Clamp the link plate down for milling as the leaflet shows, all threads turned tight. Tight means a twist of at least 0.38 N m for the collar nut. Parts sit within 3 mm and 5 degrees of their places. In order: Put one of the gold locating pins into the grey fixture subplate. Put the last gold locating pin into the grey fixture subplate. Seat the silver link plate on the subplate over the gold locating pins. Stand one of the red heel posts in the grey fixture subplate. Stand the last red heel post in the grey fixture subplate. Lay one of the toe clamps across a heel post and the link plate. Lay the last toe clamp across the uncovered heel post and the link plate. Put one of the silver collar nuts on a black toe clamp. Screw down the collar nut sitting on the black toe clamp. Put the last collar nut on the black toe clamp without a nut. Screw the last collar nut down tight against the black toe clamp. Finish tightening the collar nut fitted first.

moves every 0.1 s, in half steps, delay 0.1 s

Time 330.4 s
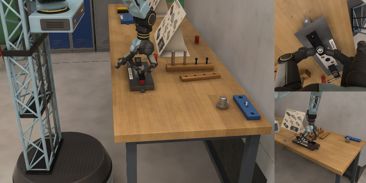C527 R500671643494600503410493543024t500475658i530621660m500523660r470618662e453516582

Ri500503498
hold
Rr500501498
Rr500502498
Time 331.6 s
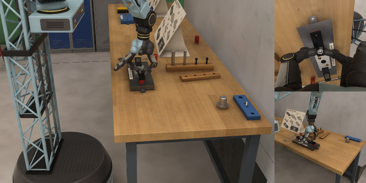C527 R500672643493600501401493510014t500480658i530622659m500517660r470621661e454519582

R500502500500474500500t500512492i500497502m500479487r500499501
R500502500500494500500t500518489i500494505m500471480r500495504
R500500500500504500500t500516490i500494505m500473482r500493505
R500500500500506500500t500518490i500495504m500472482r500492506
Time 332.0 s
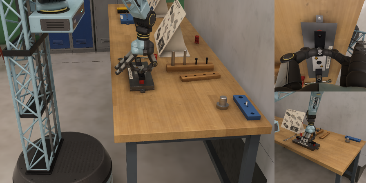C527 R500672643493600500400493495011t500481656i530615665m500515658r470617664e455519582

R500500500500508500500i500495503r500492506
R500502500500512500500i500496503r500492505
R500502500500512500500i500497502m500471481r500495503
R500504500499512501500t500518489i500496502r500498501
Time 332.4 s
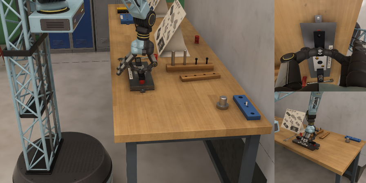C527 R500672643494600500400494501011t500482657i530610669m500516659r470607671e455518582

R500504500499514501500i500498501r500496502
R500504500501514501500i500498501r500495503
R500504500501510501500i500496502
Rr500496502
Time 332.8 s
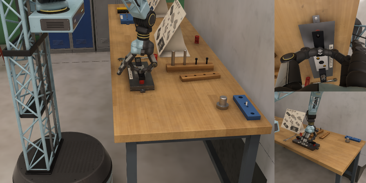C527 R500672643493600501401493508011t500481657i530606671m500516659r470603673e454518582

hold
Ri500495502
R500504500500504500500i500495502r500498501
R500504500499518501500
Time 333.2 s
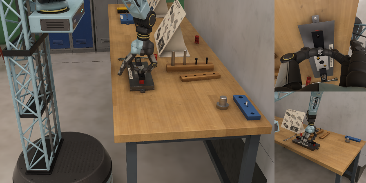C527 R500672643493600501401493509011t500482657i530599674m500516659r470600675e454518582

R500504500499530501500i500495502r500497501e501504499
R500504500500526500500
hold
Rr500498501
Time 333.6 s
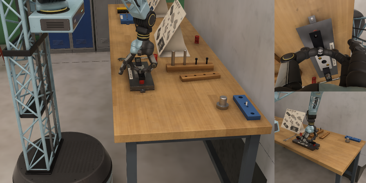C527 R500672643494600502403494522012t500481657i530595676m500516659r470596676e454518581

hold
Rt500514492m500476486
R499502501t500505497m500491496r500501500
R500498503t500499500m500499500r500501499
R500498503m500501500
R500496503t500499500
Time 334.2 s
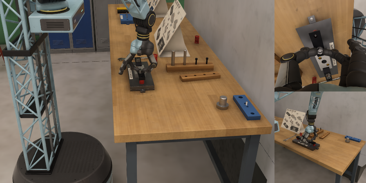C527 R500672644493600502403493523014t500480657i530595676m500517660r470596676e454518582

Rm500501500
R500494500t500497499m500502499
R500478500t500494500i500510495m500506500r500510495
R500458500500498500500t500498500i500515492m500502500r500514493
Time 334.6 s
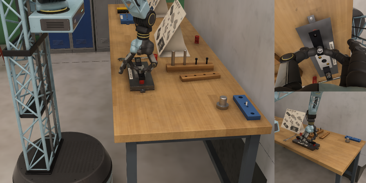C527 R500671644493600502403493524017t500478657i530595676m500519660r470596675e453516582

R500446503500486500500t500496500i500520489m500504500r500517490
R498444507501472499500t500495500i500519488m500505500r500516489
R500444511502464496500t500491501i500514490m500509500r500514489e467470501
R500444514502462496500t500489502i500509492m500511500r500511492
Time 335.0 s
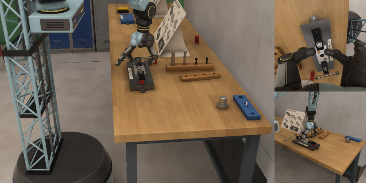C527 R500660645494600501401494511028t500473657i530617664m500524660r470615665e447509583

R500446517502462496500t500488506m500512505r500507494
R498448518501460499500t500488509i500505496m500511509
R498448521501460499500t500492508i500505496m500508508
R499448523500460497500r500501499
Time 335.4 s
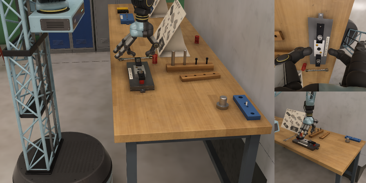C527 R500648648496600501402496482055t500460664i530620661m500538666r470623658e441502585

R499450525502460496500i500504496e476484501
R498452527502462496500i500502498e477488499
R498454524500464497500e480490500
R499458525501468499500e487488504
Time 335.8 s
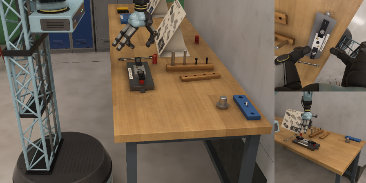C527 R499638653499600500411499455060t500457668i530624657m500541669r470624657e437499585

R499468523500476500500e493492504
R501478518500484500500
R500488511500492500500
hold
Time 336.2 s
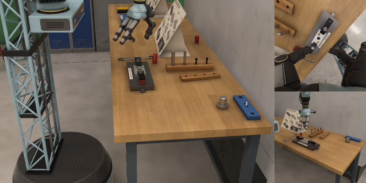C527 R499632658500600500419499441060t500458667i530625657m500541669r470624657e436497586

hold
hold
hold
hold
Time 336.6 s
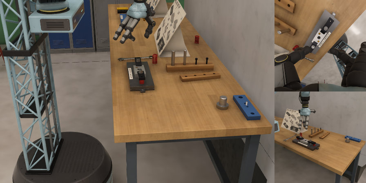C527 R499631658500600500419499441060t500458667i530625657m500541669r470624657e436497586

hold
hold
hold
hold
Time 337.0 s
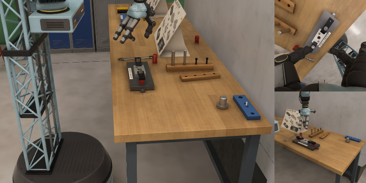C527 R499631658500600500419499441060t500458667i530625657m500541669r470624657e436497586

hold
hold
hold
hold
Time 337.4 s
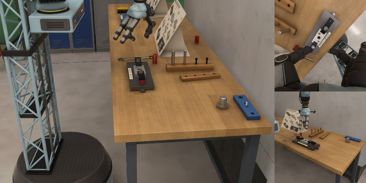C527 R499631658500600500419499441060t500458667i530625657m500541669r470624657e436497586

done
